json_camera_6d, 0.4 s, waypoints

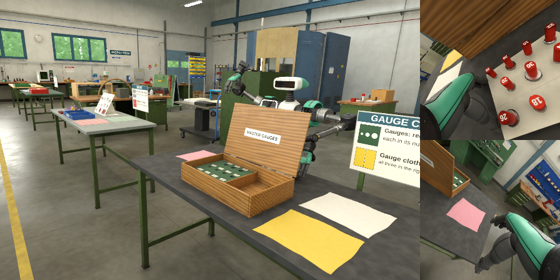R 178 -360 1958, -3 97 25, -78 14 -62, 96, tips 15 -12 123, 21 106 124, 4 106 125, -13 107 122, -28 104 102. L 512 199 1515, -3 97 25, 60 -18 78, 96, tips 12 11 123, 20 -106 124, 4 -106 125, -13 -107 122, -28 -104 102. Base. Camera 573, 3 -97 -25
{"right": {"position": [0.178, -0.360, 1.958], "rotation": [0.630, 0.209, -0.748, -0.776, 0.138, -0.615], "gripper": 0.096, "thumb": [0.015, -0.012, 0.123], "index": [0.021, 0.106, 0.124], "middle": [0.004, 0.106, 0.125], "ring": [-0.013, 0.107, 0.122], "little": [-0.028, 0.104, 0.102]}, "left": {"position": [0.512, 0.199, 1.515], "rotation": [-0.796, -0.174, 0.580, 0.604, -0.178, 0.776], "gripper": 0.096, "thumb": [0.012, 0.011, 0.123], "index": [0.020, -0.106, 0.124], "middle": [0.004, -0.106, 0.125], "ring": [-0.013, -0.107, 0.122], "little": [-0.028, -0.104, 0.102]}, "base": [0.000, 0.000, 0.000]}

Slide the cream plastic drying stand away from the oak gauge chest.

{"right": {"position": [0.178, -0.360, 1.959], "rotation": [0.630, 0.208, -0.748, -0.776, 0.138, -0.615], "gripper": 0.096, "thumb": [0.015, -0.012, 0.123], "index": [0.021, 0.106, 0.124], "middle": [0.004, 0.106, 0.125], "ring": [-0.013, 0.107, 0.122], "little": [-0.028, 0.104, 0.102]}, "left": {"position": [0.507, 0.197, 1.520], "rotation": [-0.796, -0.175, 0.580, 0.605, -0.177, 0.777], "gripper": 0.096, "thumb": [0.020, 0.014, 0.123], "index": [0.022, -0.106, 0.124], "middle": [0.004, -0.106, 0.125], "ring": [-0.013, -0.107, 0.122], "little": [-0.028, -0.104, 0.102]}, "base": [0.000, 0.000, 0.000]}
